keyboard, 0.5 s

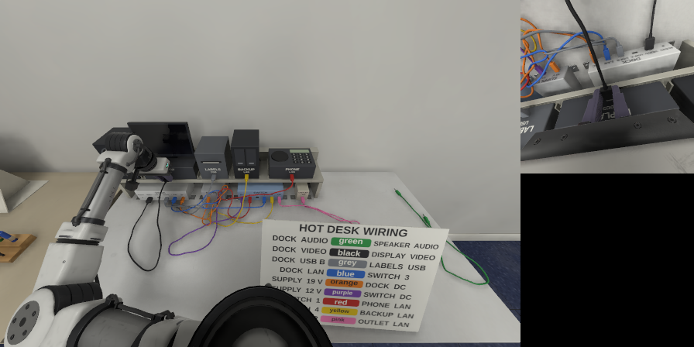R -364 470 478, 0 93 37, -100 0 0, 19. Base. Head 0 43. Camera 622, 0 68 73, 100 0 0

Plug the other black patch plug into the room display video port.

> a1 w5 x19
